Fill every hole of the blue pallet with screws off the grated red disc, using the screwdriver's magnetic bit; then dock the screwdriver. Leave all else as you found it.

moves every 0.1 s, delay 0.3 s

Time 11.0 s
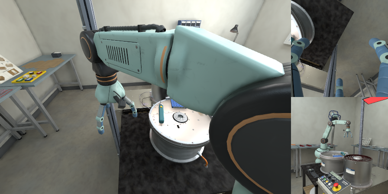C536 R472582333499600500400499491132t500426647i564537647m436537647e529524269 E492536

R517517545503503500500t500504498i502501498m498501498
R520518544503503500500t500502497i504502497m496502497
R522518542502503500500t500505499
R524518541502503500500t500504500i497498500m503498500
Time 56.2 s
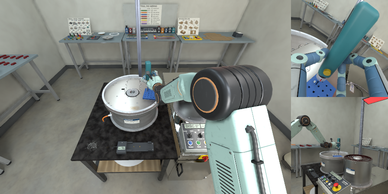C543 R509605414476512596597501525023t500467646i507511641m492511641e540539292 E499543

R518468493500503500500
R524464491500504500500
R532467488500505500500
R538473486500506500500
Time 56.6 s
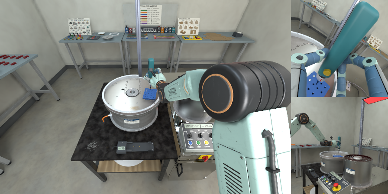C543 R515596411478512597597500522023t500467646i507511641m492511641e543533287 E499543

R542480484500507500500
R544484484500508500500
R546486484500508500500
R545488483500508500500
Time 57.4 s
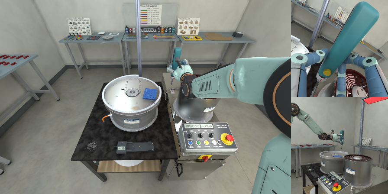C543 R551579398498512599600500502023t500467646i507511641m492511641e552520267 E499543

R546497483500510500500
R547499483500510500500
R547500483500510500500
R545502484500509500500
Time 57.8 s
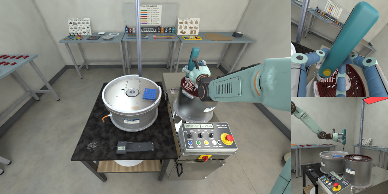C543 R571577390511512599599500489023t500467646i507511641m492511641e554517261 E499543

R536511487500508500500
R525521490500506500500
R513521495
R505517499
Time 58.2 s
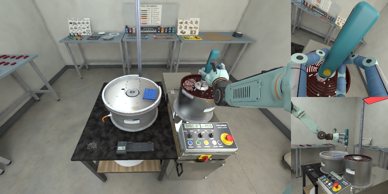C543 R590580383524512596597500476023t500467646i507511641m492511641e556517259 E499543

R500508500501501500500
hold
hold
R500500500
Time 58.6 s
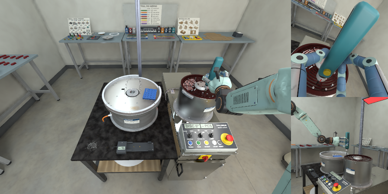C543 R594587381526511596596500473023t500467646i507511641m492511641e558519264 E499543

R500501500
R499506500
R498511499
R499512500
R500509500
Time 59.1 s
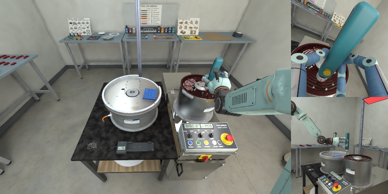C543 R594587381527511596596500473023t500467646i507511641m492511641e558519265 E499543

R500505500
R500502499
hold
hold
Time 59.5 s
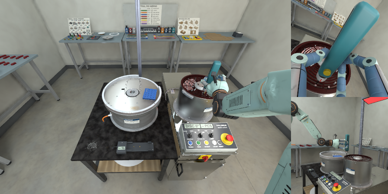C543 R593592381527511596596500473023t500467646i507511641m492511641e559520267 E499543

R500496500
R500491500
R500482500
R498474501
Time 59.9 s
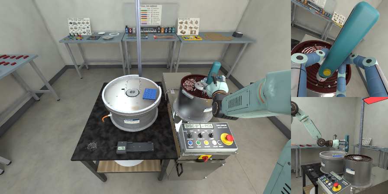C543 R593592381527511596596500473023t500467646i507511641m492511641e559520267 E499543

R486471504500497500500
R473472508500494500500
R462482512500492500500
R454494515500491500500
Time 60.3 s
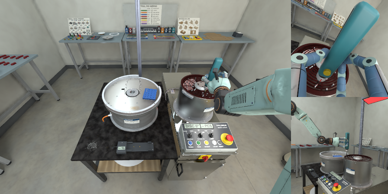C543 R592584382526511596596500474023t500467646i507511641m492511641e556517261 E499543

R451500516500490500500
R451500516500490500500
R450500516500490500500
R450503515500490500500
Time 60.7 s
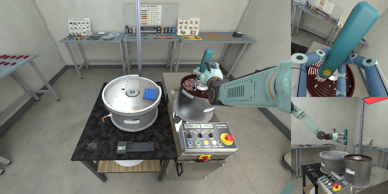C543 R575578388515512598599500485023t500467646i507511641m492511641e554517260 E499543

R451505515500490500500
R452506516500490500500
R452508516500491500500
R451509515500491501500
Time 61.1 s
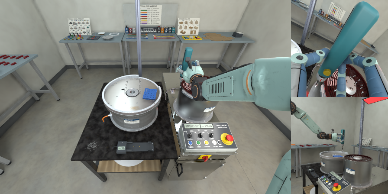C543 R553579395500512599600500500023t500467646i507511641m492511641e551519265 E499543

R451511515500491501500
R452513515501492500500
R452514515501492500500
R454516514500492500500
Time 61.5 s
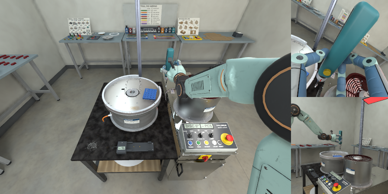C543 R531582402487512598599501513023t500467646i507511641m492511641e547523273 E499543

R465524511500494500500
R478531507500496500500
R489528503
R497519500
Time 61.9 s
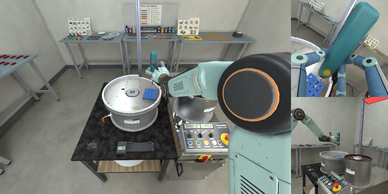C543 R511589408477512596597500524023t500467646i508511641m492511641e542530283 E499543

R501508499
hold
R500500500
R500500500
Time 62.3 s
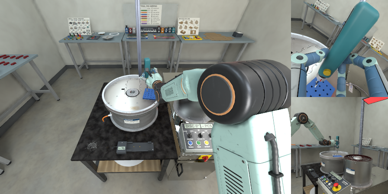C543 R506599410474512596597500526023t500467646i507511641m492511641e540535288 E499543

R500500500
R497500500
R493501501
R494503501
R496504501
